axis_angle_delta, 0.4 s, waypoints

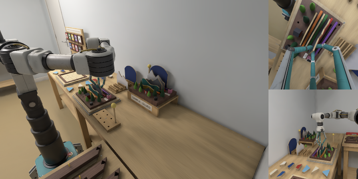R 401 -168 106, -1 2 -100, 100 -1 -1, 12, tips 0 -8 199, 13 6 199, -14 6 200. Base. Camera 31 -996 554, 56 67 -48, 76 -65 -2

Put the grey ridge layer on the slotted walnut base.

position: 0.0 0.1 -0.7; rotation: 0.15 0.99 0.05 0.2; gripper: 0.0; thumb: 0.0 1.0 -0.3; index: -0.4 -0.8 -0.3; middle: 0.5 -0.7 -0.2
base: 0.0 0.0 0.0
